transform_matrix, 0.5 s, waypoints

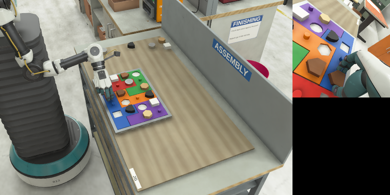R 400 -424 45, 3 -1 -100, 2 -100 1, 34, tips 15 20 124, 24 69 126, 6 70 125, -10 43 56, -22 42 51. Base. Camera 232 -1497 1021, 24 69 -68, 95 -32 0
matrix: 0.999 0.018 0.029 0.400 0.018 -1.000 -0.006 -0.424 0.028 0.007 -1.000 0.045; gripper: 0.034; thumb: 0.015 0.020 0.124; index: 0.024 0.069 0.126; middle: 0.006 0.070 0.125; ring: -0.010 0.043 0.056; little: -0.022 0.042 0.051
base: 0.000 0.000 0.000

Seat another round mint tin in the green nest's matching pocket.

matrix: 0.999 0.018 0.029 0.400 0.019 -1.000 -0.006 -0.424 0.029 0.006 -1.000 0.045; gripper: 0.041; thumb: 0.015 0.018 0.124; index: 0.024 0.075 0.126; middle: 0.006 0.074 0.125; ring: -0.010 0.040 0.060; little: -0.022 0.041 0.054
base: 0.000 0.001 0.000
